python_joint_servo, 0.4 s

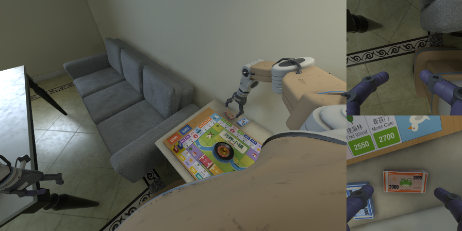R joints 76 60 -109 41 -62 18 84, 341 -639 53, 0 -1 -100, 99 -14 1, 86, tips 0 -52 146, 0 51 147. L joints 98 45 -121 98 -64 1 -128, 383 348 107, 0 0 -100, 1 -100 0, 43, tips 0 30 146, 0 -30 147. Torso joints 535. Base. Camera 86 -39 638, 55 -31 -78, -49 -87 0
right.servo_j([1.322, 1.051, -1.895, 0.713, -1.081, 0.310, 1.473])
right.gripper.move(0.086)
right.move_thumb(0.000, -0.052, 0.146)
right.move_index(0.000, 0.051, 0.147)
left.servo_j([1.704, 0.789, -2.105, 1.713, -1.114, 0.022, -2.226])
left.gripper.move(0.043)
left.move_thumb(0.000, 0.030, 0.146)
left.move_index(0.000, -0.030, 0.147)
torso.move(0.535)
base.move(0.000, 0.000, 0.000)

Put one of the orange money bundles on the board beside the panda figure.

right.servo_j([1.234, 0.955, -1.979, 0.572, -0.966, 0.432, 1.509])
right.gripper.move(0.087)
right.move_thumb(0.000, -0.052, 0.147)
left.servo_j([1.702, 0.788, -2.105, 1.712, -1.112, 0.021, -2.227])
left.gripper.move(0.044)
